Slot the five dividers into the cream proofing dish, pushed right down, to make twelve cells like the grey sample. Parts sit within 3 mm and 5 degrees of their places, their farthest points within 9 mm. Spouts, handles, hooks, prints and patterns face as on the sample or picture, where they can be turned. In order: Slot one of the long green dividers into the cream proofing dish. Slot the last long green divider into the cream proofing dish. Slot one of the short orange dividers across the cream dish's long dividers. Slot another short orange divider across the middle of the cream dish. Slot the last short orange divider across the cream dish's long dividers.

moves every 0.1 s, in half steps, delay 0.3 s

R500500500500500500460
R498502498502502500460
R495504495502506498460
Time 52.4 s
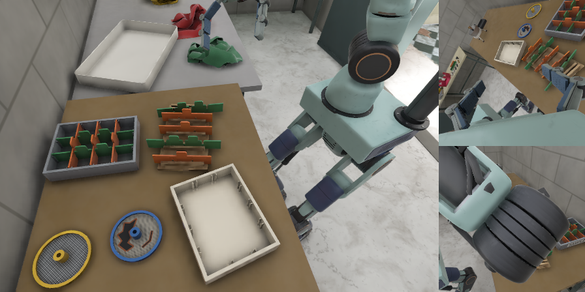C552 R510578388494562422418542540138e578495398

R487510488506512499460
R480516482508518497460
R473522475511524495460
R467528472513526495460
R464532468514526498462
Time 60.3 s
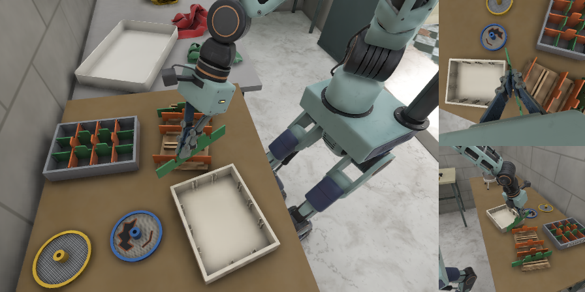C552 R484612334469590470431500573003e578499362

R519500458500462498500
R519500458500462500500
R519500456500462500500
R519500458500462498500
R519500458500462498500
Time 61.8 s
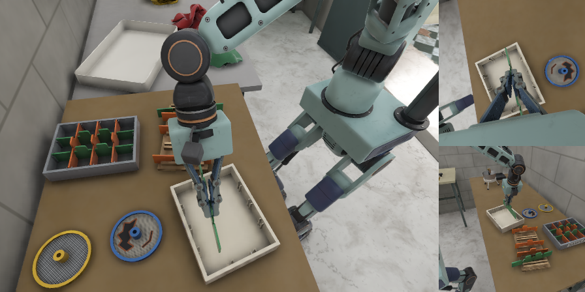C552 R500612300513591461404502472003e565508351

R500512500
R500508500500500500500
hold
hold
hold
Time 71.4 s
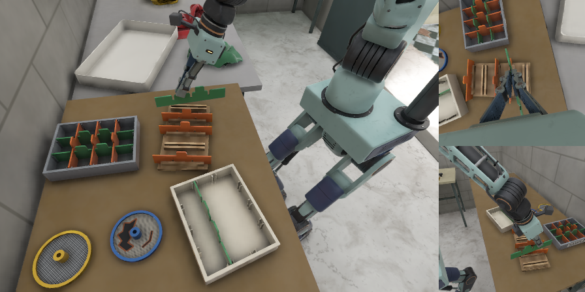C552 R478612386457589488473500596003e576497373

R530500431500462498500
R528500431500462498500
R528500433500462500500
R530500431498462500500
R530498433498462500500
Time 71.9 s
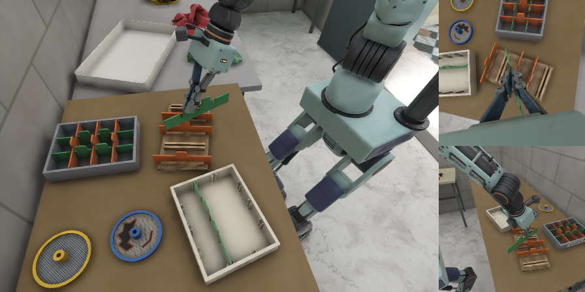C552 R486611369464590475441499581003e580495376

R528500433500462498500
R528500431500462498500
R528500431500462500500
R528498431500460500500
R530500431500460500500
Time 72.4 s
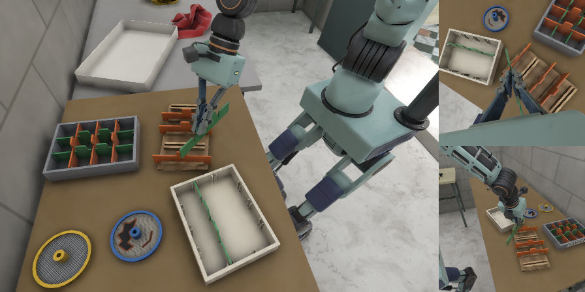C552 R493611351475590464417499555003e581495375

R528500433500462500500
R528500433500464498500
R528500431500462498500e490510467
R530500431500462500500e490510465
R530500431500462500500
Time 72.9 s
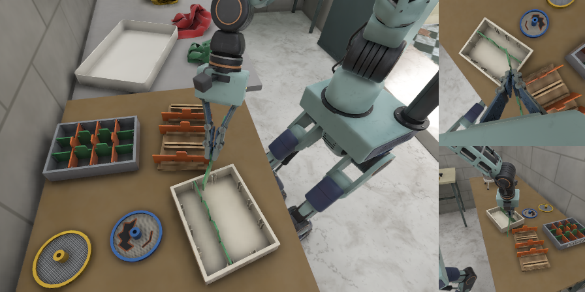C552 R501611332490590458402499522003e578496371

R528500433500462500500
R526500435500462500500
R525498440498464500500
R521500454498468498500
R514502465500472498500
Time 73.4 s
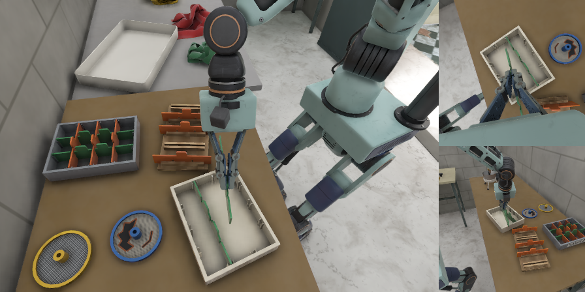C552 R509611313506591459401500486003e575499362

R509508479500482500500
R503512490
R502510498
R500506500
R500504500500498500500
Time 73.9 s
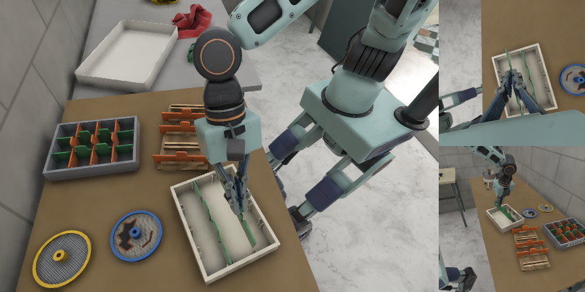C552 R513612302517591462408501460003e572503355

hold
hold
hold
R504514502
R505528505502500500500
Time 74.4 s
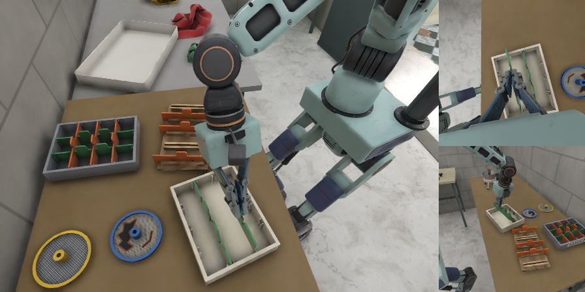C552 R513614301518591462409500459003e571503354

R504530502
R500522500
R500514498
R502512498
R500514500498500500500
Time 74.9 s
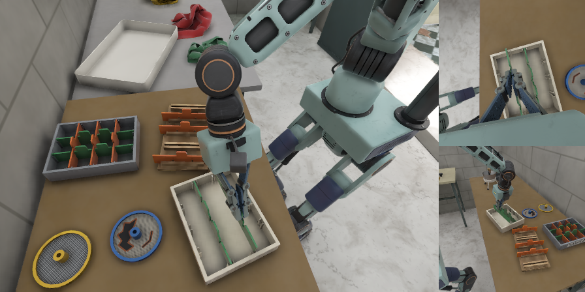C552 R514619302518591462409501459003e570504353

R500518502494500497500
R500528504494500497500
R500540502496500498500
R500540502
R500534502
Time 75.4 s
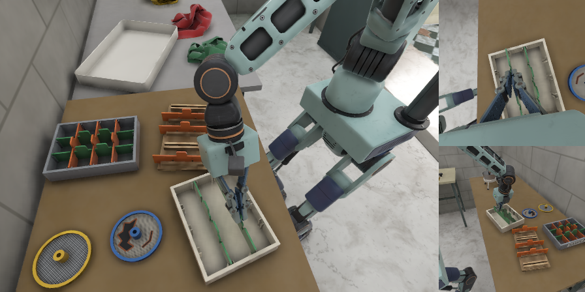C552 R514622302518590460409500459003e568506352

R500522502498500500500
hold
hold
R500508500502500498510
R500502500502500498509
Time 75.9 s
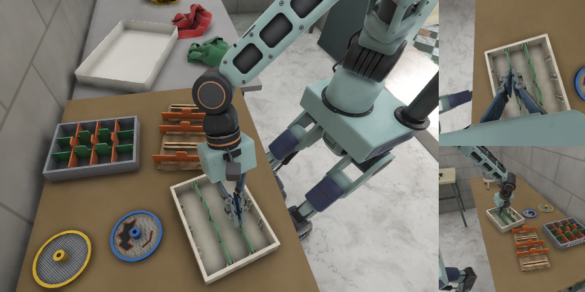C552 R514628302519589458409500459003e564508350

R500498498500500500500
hold
hold
R500500500
hold
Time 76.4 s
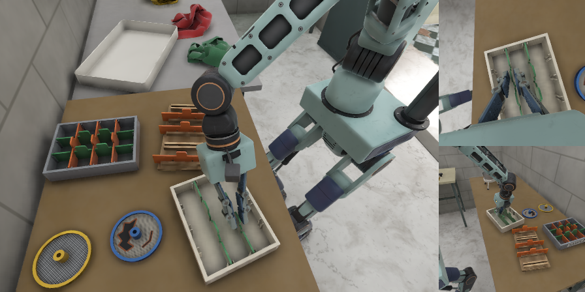C552 R514628302519589459409500459015e564508350

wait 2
R500480500500500500509
R500458500
R498438504500504500500
R495434505500510500500
R493454511500520500500
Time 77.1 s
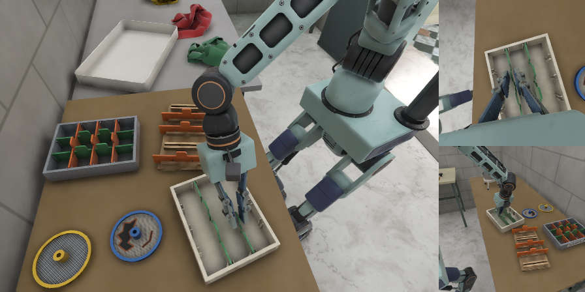C552 R514627302519589459409500459017e565508351

R488480517500528498500
R481496522500534498500
R477500525500538500500
R479500528500538500500
R478502530500536500500
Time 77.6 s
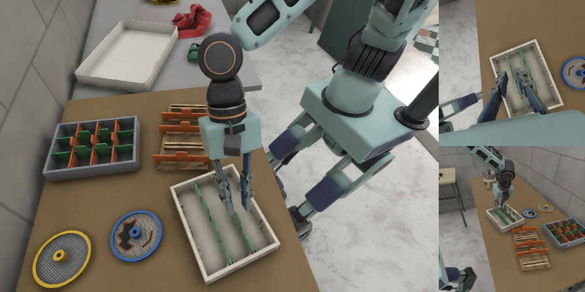C552 R513614304513589456404501472024e571502358

R476500529500536500500
R477500527500538498500
R477500527502538498500e517494506
R476502529502538500500e518494504
R479500528500536500500
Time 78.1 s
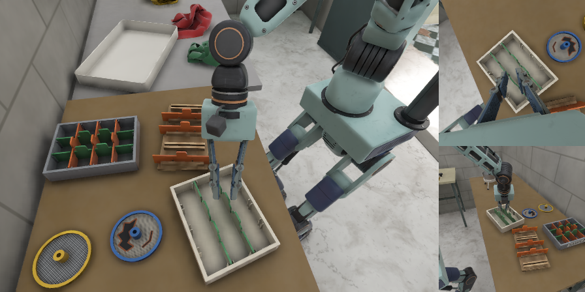C552 R506614312498589454400501506024e575499363

R476500529500536500500
R476500529500538500500
R477500527500538500500
R477500527502538498500
R477500527502536498500
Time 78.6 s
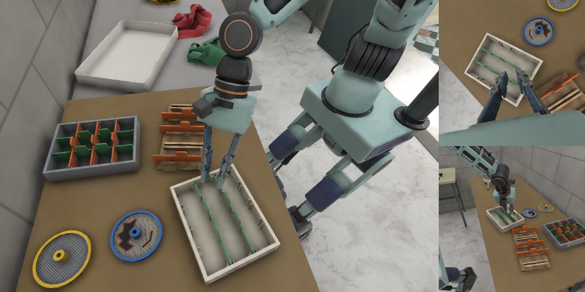C552 R500614320483589458409502540024e579497365

R477500527500536500500
R478500530500536500500
R479502528502538500500
R477502527502538500500
R477500527500536500500
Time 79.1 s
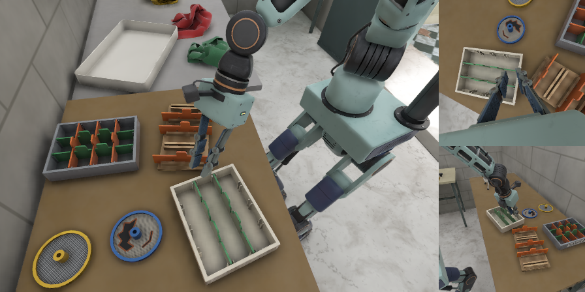C552 R494614328470589466428502570024e581497366

R475500527500536500500
R477500527500538500500
R477500527502538500500
R477500527502538500500
R479502526500536498500e510528435
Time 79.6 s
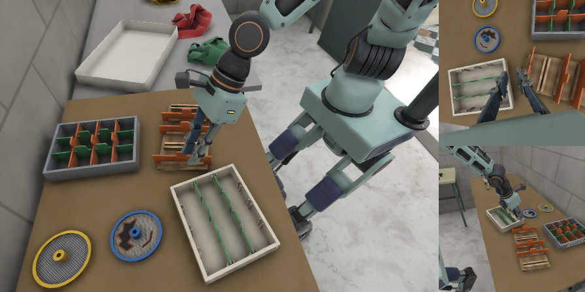C552 R488614335461590479456502590024e583498361

R481502522500536498500e513536425
R486504515500532500500e513538427
R491510509502520502500e506532444
R495516507502512500500e500524462
R498516504e497516477
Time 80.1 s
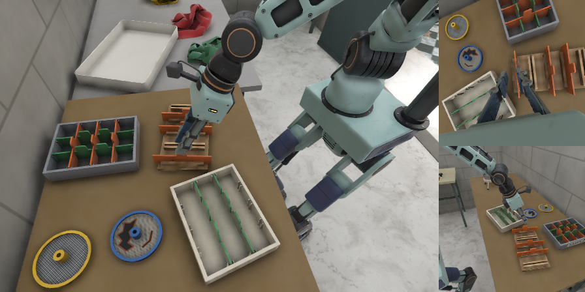C552 R482615343457590494490502599024e586504346

R500510500e498510486
Re501506492
R500502500
hold
hold
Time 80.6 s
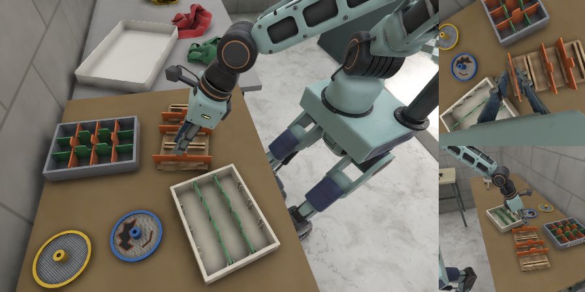C552 R480618344457590499501502600024e586510336

R498516500e493510487
R498534500e487520474
R498542502
R500538502
R500528500500502502500
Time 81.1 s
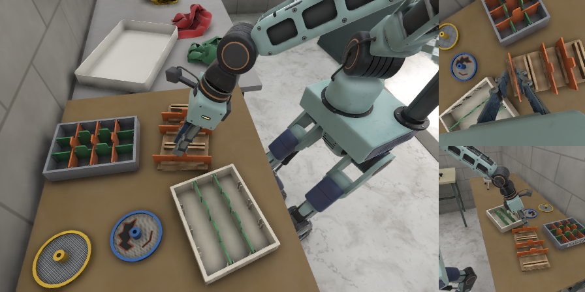C552 R480619344457590499501502600024e586511335

R500518498
R500508500500500500500
hold
hold
R500500498500500500476
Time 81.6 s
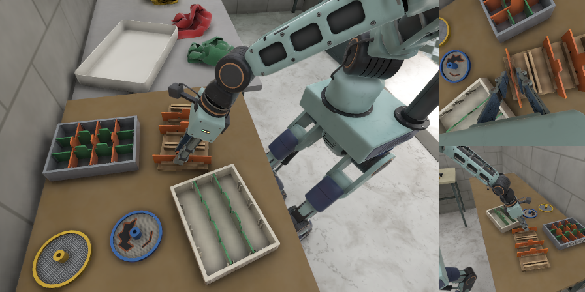C552 R480628344456590500502501600024e582514332

hold
R500502500
hold
hold
hold
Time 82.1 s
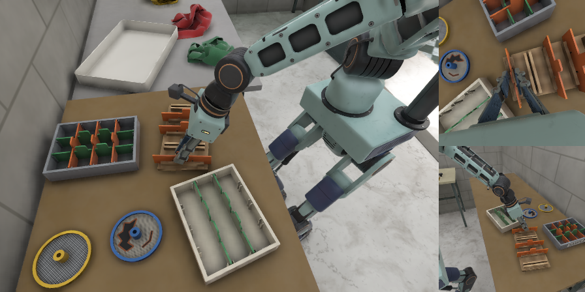C552 R480628344456590499501501600012e581514332

hold
hold
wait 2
R500480500
R500458500
R503434494500498500500
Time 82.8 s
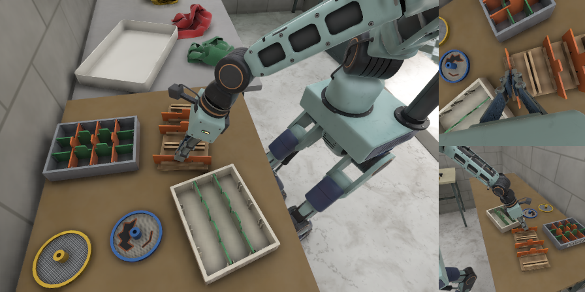C552 R480628344456590499501501600003e581514332

R505424489500496500500
R517442474500492498500e545496497
R527472455502486498500e542510483
R538492432502482498500e546512481
R548498417500482498500
